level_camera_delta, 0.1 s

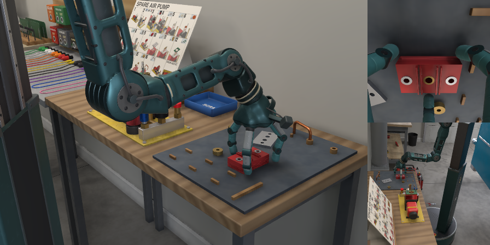R 151 446 856, 0 100 0, -99 0 -14, 96, tips 0 -54 153, 43 25 153, -56 32 153. Base. Camera 468, -1 38 93, 100 3 0

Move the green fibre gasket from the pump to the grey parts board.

R500500500500500500494t500506500i498499499m503499500 B500500500
